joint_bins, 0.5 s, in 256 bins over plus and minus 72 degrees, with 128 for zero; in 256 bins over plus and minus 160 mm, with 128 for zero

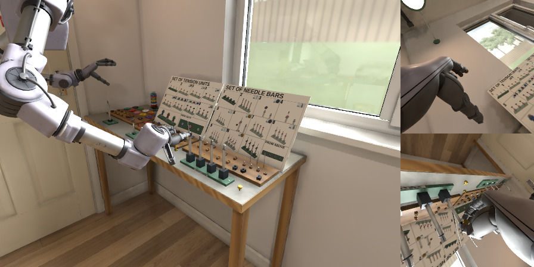R joints -33 45 85 -33 46 -59, 378 -400 125, 98 20 0, -17 84 -51, 8, tips 15 36 123, 22 59 125, 5 57 125, -12 42 57, -27 39 53. L joints -58 15 135 1 28 -1, 289 257 288, 92 -15 -37, -34 20 -92, 96, tips 15 12 123, 26 -105 124, 5 -106 125, -16 -106 122, -40 -102 103. Torso joints 610. Base. Camera -10 -1086 434, 52 78 -35, 84 -55 1

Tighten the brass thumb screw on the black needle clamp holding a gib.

156 103 84 152 189 189 0 128 128 128 128 128 128 128 128 128 128 129 126 128 129 127 128 128 128 128 128 128 255 128 128 128 128 128 128 128 128 128 128 128 128 128 128 128 128 128 128 128
